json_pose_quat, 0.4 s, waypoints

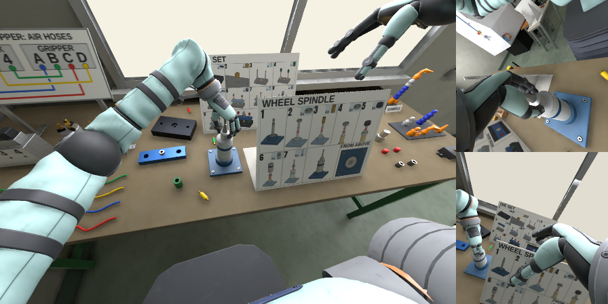R 379 -314 385, 12 46 -88, 97 -26 0, 81, tips 13 -10 103, 18 89 104, 3 90 105. L 471 -115 159, -1 -1 -100, 67 75 -1, 24, tips 13 -21 104, 20 -58 106, 5 -58 105. Base. Head -15 44. Camera 148 -25 492, 59 -19 -79, -26 -96 4
{"right": {"position": [0.379, -0.314, 0.385], "rotation": [0.149, -0.769, -0.591, -0.192], "gripper": 0.081, "thumb": [0.013, -0.010, 0.103], "index": [0.018, 0.089, 0.104], "middle": [0.003, 0.090, 0.105]}, "left": {"position": [0.471, -0.115, 0.159], "rotation": [0.002, -0.356, -0.935, 0.003], "gripper": 0.024, "thumb": [0.013, -0.021, 0.104], "index": [0.020, -0.058, 0.106], "middle": [0.005, -0.058, 0.105]}, "base": [0.000, 0.000, 0.000], "head": [-0.268, 0.764]}

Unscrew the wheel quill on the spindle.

{"right": {"position": [0.378, -0.313, 0.385], "rotation": [0.149, -0.769, -0.592, -0.192]}, "left": {"position": [0.471, -0.115, 0.160], "rotation": [-0.002, -0.383, -0.924, 0.002], "gripper": 0.007, "thumb": [0.014, -0.037, 0.101], "index": [0.019, -0.049, 0.104], "middle": [0.005, -0.051, 0.103]}, "head": [-0.267, 0.763]}
